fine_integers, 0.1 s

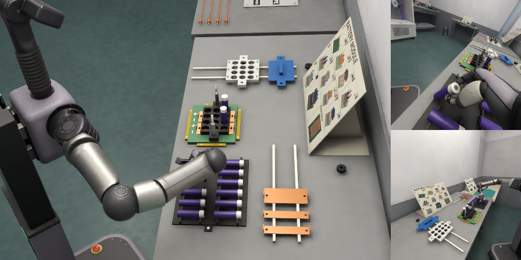R 331 -291 68, -39 32 -86, 64 77 0, 9, tips 13 24 104, 13 53 105, 5 37 57, -8 34 51. Base. Camera -195 -1310 1263, 36 65 -67, 82 -56 -9
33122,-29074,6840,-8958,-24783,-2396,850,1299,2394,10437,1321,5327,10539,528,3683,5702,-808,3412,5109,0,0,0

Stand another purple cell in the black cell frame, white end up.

34631,-27815,9362,-9543,-24881,-2199,0,1429,3348,10161,1482,4223,10236,526,3684,5485,-808,3412,4910,3,-25,5
